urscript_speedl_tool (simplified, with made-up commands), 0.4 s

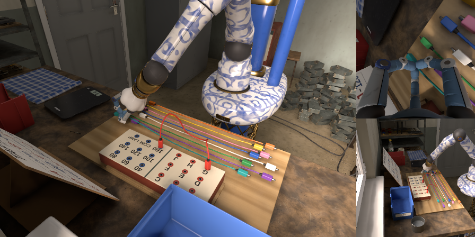R -194 478 693, -54 80 26, 72 60 -35, 1, tips 0 -7 130, 9 3 132, -8 3 132. Base. Camera 521, 2 58 82, 100 -3 0

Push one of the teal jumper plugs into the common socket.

speedl(in_tool([-0.005, -0.043, -0.070, -0.05, 0.00, 0.00]), a=5)
rq_move(255)
set_thumb([0.000, 0.000, 0.000])
set_index([-0.002, 0.000, 0.000])
set_middle([0.000, -0.003, -0.002])
set_base([0.000, 0.000, 0.000])
